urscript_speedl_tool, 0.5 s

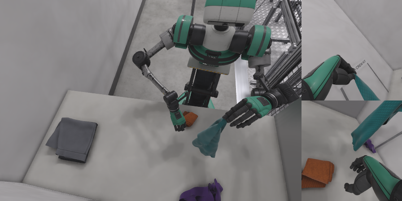R 100 1004 400, -3 100 8, 45 8 -89, 49, tips 15 15 124, 21 79 125, 4 79 125, -12 79 122, -27 81 109. L 229 567 240, -75 58 -33, 52 82 24, 0, tips 15 -45 124, 22 -51 126, 4 -46 123, -13 -47 122, -28 -49 109. Base. Camera 1950, -7 87 49, 100 8 0

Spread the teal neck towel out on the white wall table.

speedl(in_tool([0.000, 0.000, 0.000, 0.00, 0.00, 0.00]), a=5) # right
rq_move(127) # right
set_thumb([0.000, 0.000, 0.000]) # right
set_index([0.000, 0.000, 0.000]) # right
set_middle([0.000, 0.000, 0.000]) # right
set_ring([0.000, 0.000, 0.000]) # right
set_little([0.000, 0.000, 0.000]) # right
speedl(in_tool([-0.001, 0.000, -0.001, 0.00, 0.00, 0.00]), a=5) # left
rq_move(255) # left
set_thumb([0.000, 0.000, 0.000]) # left
set_index([0.000, 0.000, 0.000]) # left
set_middle([0.000, 0.000, 0.000]) # left
set_ring([0.000, 0.000, 0.000]) # left
set_little([0.000, 0.000, 0.000]) # left
set_base([0.009, -0.073, 0.026])
